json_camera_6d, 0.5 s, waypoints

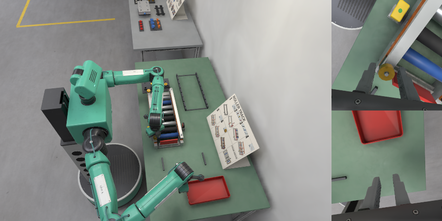R 77 407 1151, -3 60 80, 15 79 -59, 22. L -70 179 1432, -3 60 80, 86 -39 33, 39. Base. Camera 1350, 3 -61 -80
{"right": {"position": [0.077, 0.407, 1.151], "rotation": [0.988, -0.104, 0.119, 0.154, 0.790, -0.593], "gripper": 0.022}, "left": {"position": [-0.070, 0.179, 1.432], "rotation": [-0.512, -0.695, 0.505, 0.858, -0.390, 0.333], "gripper": 0.039}, "base": [0.000, 0.000, 0.000]}

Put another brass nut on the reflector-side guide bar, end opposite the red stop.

{"right": {"position": [0.077, 0.407, 1.151], "rotation": [0.988, -0.103, 0.119, 0.154, 0.791, -0.592], "gripper": 0.022}, "left": {"position": [-0.069, 0.167, 1.418], "rotation": [-0.518, -0.692, 0.503, 0.855, -0.395, 0.336], "gripper": 0.036}, "base": [0.000, 0.000, 0.000]}
